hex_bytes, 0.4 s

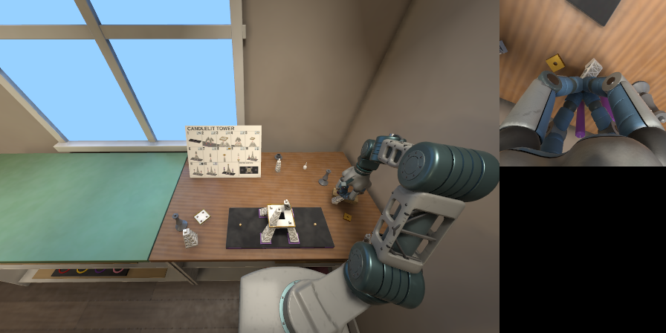R 438 632 447, 0 100 0, 23 0 97, 0, tips 0 -9 156, 8 0 157, 0 10 157, -10 0 157. Base. Head 0 45. Camera 754, 0 71 71, 100 0 0

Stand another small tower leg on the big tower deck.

B1D75B6177E281375FFFF800800800800800800800800800800800800800800800800800
